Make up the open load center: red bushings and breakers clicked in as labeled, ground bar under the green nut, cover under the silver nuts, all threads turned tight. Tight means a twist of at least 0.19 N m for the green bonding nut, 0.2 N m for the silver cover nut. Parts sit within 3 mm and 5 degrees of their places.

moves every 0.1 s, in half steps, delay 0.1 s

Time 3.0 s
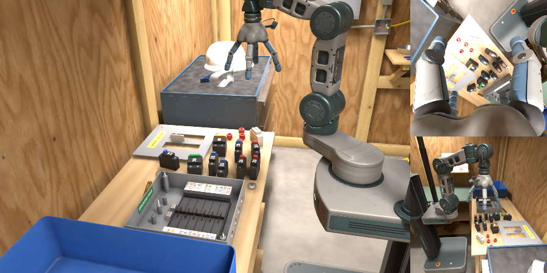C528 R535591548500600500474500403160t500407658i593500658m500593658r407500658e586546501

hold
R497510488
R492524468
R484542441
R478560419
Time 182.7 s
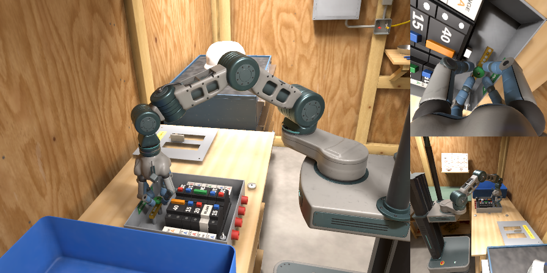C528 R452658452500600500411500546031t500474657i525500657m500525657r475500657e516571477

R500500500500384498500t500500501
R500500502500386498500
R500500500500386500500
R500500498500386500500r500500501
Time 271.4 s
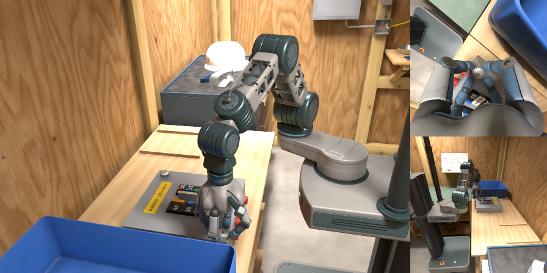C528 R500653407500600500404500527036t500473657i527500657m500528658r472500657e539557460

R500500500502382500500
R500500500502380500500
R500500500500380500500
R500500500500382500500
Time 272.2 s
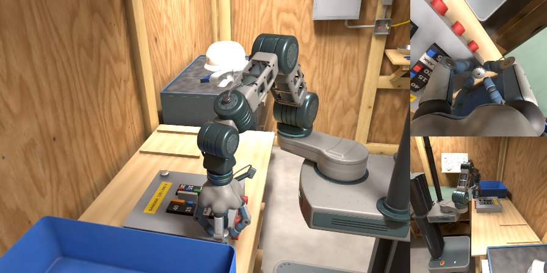C528 R500652408500600500494500400036t500473657i527500657m500528658r472500657e538556460

R500500500500382500500
R502500500500380500500
R500500500500380500500
R500498500500382500500e504504504
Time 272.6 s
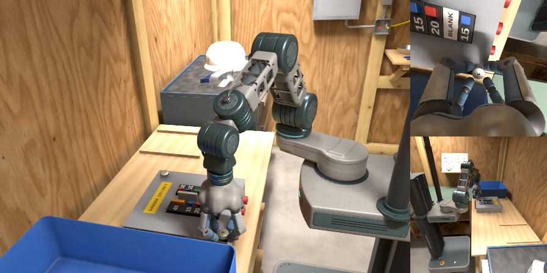C528 R500653408500600500574500433036t500473657i527500657m500528658r472500657e538556460

R500498500500382500500
R500500500500382500500
R500502498500384500500t500505500i494500500m500494500r505500500
R500500500500402500500t500511500i488500500m500488500r511500500
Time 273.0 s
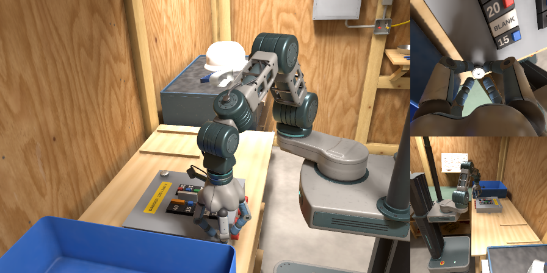C528 R500652408500600500599500515036t500473657i527500657m500528658r472500657e538556460

R500498502500432500500t500511500r511500500
R500500500500488500500t500501499i496500498m500496498r503500498
R500502500500542500500t500505496i489500493m500489493r510500494
R500502500500584502500t500511492i480500487m500480487r518500488
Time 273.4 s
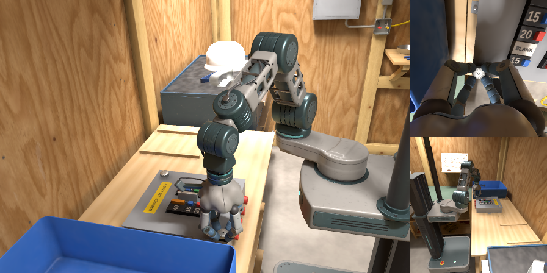C528 R500652408500600500581500558024t500479658i522500659m500522659r478500658e538555460

R500500500500608502500t500512493
R500498500500618500500t500513493i479500488m500479488r520500489e504506506
R500498500498620500500t500512494
R500498500498620500500
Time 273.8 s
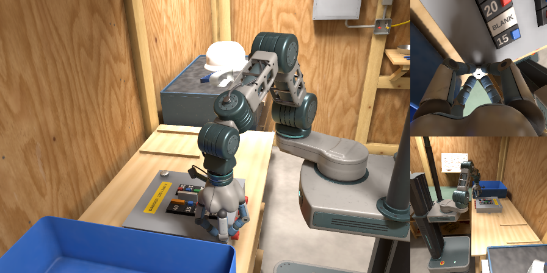C528 R500653408500600500599500489021t500480656i520500656m500520656r480500656e538556460

R500498500500620500500
R500498500500620500500
R500498500500618500500
R500498500500618500500
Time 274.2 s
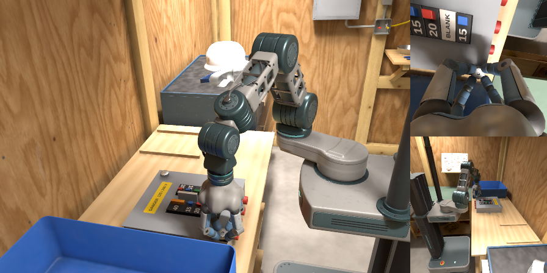C528 R500653408499600500553500415021t500480656i520500656m500520656r480500656e538556460

R500498500500620500500e504506504
R500498500500620500500
R500498500500618500500
R500498500500618500500
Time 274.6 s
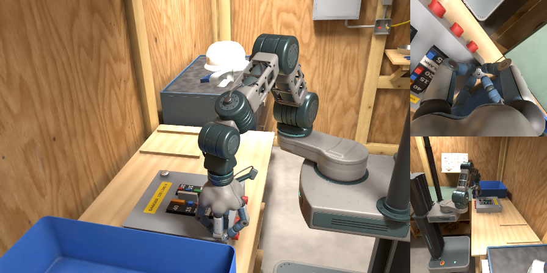C528 R500653408499600500468500405021t500480656i520500656m500520656r480500656e539557460

R500498500498620500500
R500498500498620500500
R500498500500618500500
R500498500500618500500e504508504
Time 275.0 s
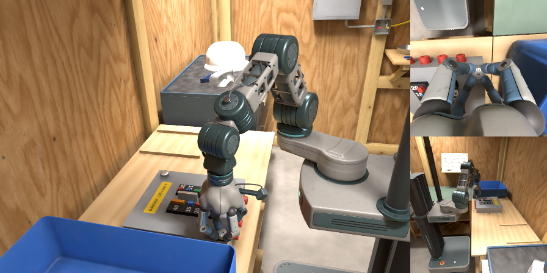C528 R500653408500600500406500465021t500480656i520500656m500520656r480500656e538556460

R500498500498620500500
R500498500498620500500
R500498500500618500500
R500498500500618500500
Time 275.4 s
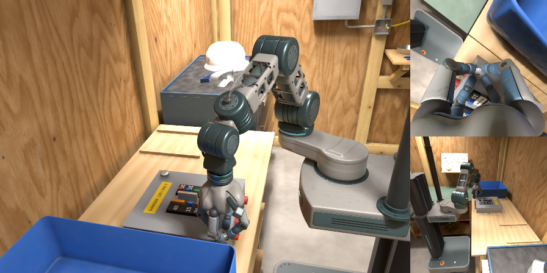C528 R500653408500600500414500551021t500480656i520500656m500520656r480500656e539558460

R500498500500620500500
R500498500500620500500
R500498500500616502500t500509496i484499492m500484492r515499493e506504504
R500498500500598502500t500503499i494500498m500495498r505500498
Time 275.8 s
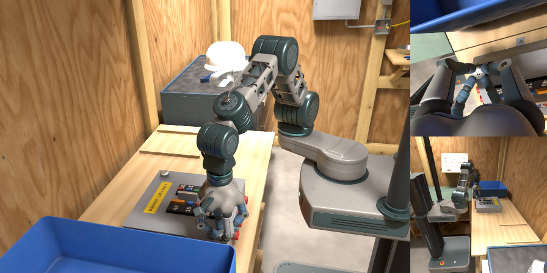C528 R500653408500600500485500599021t500480656i520500656m500520656r480500656e538557460

R500498500500572500500t500499500i501500500m500501500r499500500
R500498500500540500500t500497500i503500500m500503500r497500500
Rt500497500i503500500m500503500r497500500
Ri502500499
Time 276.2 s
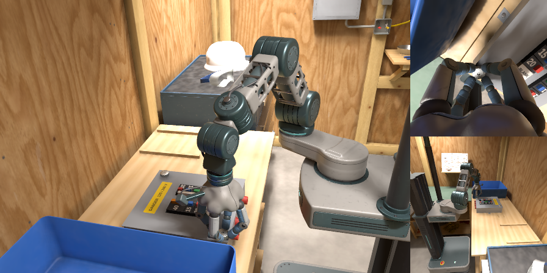C528 R500653408500600500539500592026t500478656i522500657m500523657r477500657e539558460

R500500500500500500500i503500500m500503500
Rt500498500i503500500m500503500r498500500
R500500500500496500500t500497501i503500501r497500501
R500500500500472500500
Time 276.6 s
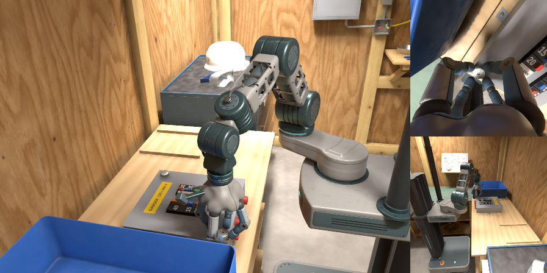C528 R500653408500600500540500592032t500475656i526500657m500526657r475500656e539558460

R500498500500444500500t500498501i502500501m500501501
R500500500500414500500
R500502500500392500500i501500500m500501500r499500500
R500502500500382500500
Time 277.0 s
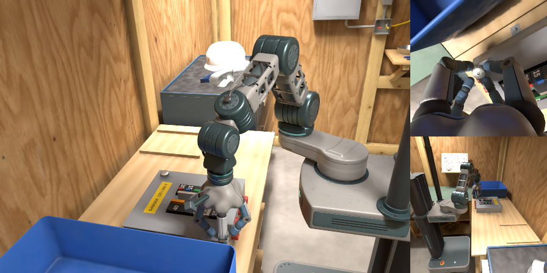C528 R500653408500600500492500600035t500473657i527500658m500527658r473500657e539557460

R500500500500382500500e500504500
R500500502500382500500
R500500502500382500500
R500500500502380500500
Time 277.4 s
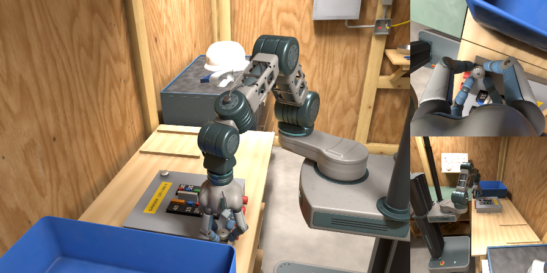C528 R500653408500600500418500557036t500473657i528500657m500528657r472500657e539557460

R500500498502380500500
R500498500500382500500
R502500500500382500500
R500500500500382500500e502506502
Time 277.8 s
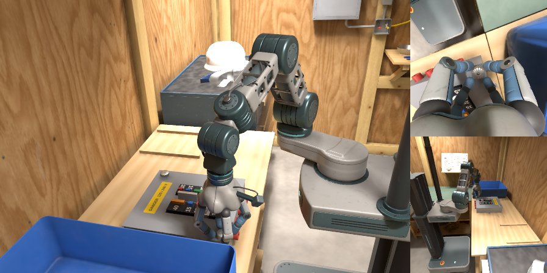C528 R500653408500600500404500472036t500473657i528500657m500528657r472500657e538556460

R500500500502382500500
R500500502502382500500
R500500500500380500500
R500500500500380500500
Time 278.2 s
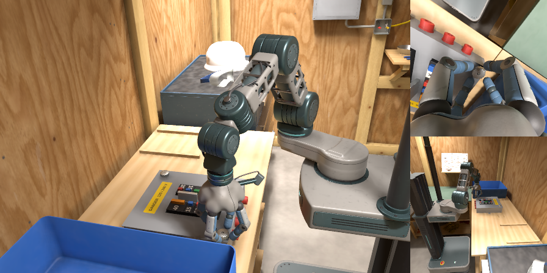C528 R500653408500600500461500408036t500473657i528500657m500528657r472500657e539557460

R500498500500382500500
R500500500500382500500
R500500500500382500500
R500500500500382500500e502506502
